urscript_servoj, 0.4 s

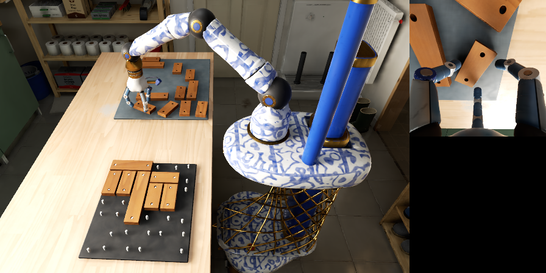R joints 29 50 13 73 -12 58 -75, 590 -212 41, 0 -1 -100, 49 87 -1, 72, tips 0 -43 147, 38 22 146, -38 22 146. Torso joints 566. Base. Camera 271 837 822, 3 -73 -68, -100 -2 -1
servoj([0.5124, 0.8739, 0.2291, 1.2802, -0.2146, 1.0131, -1.3035])
rq_move(126)
set_thumb([0.000, -0.043, 0.147])
set_index([0.038, 0.022, 0.146])
set_middle([-0.038, 0.022, 0.146])
set_torso([0.566])
set_base([0.000, 0.000, 0.0000])

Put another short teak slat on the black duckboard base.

servoj([0.5099, 0.8939, 0.2254, 1.2860, -0.2183, 0.9860, -1.3001])
rq_move(144)
set_thumb([0.000, -0.038, 0.147])
set_index([0.033, 0.019, 0.146])
set_middle([-0.033, 0.019, 0.146])
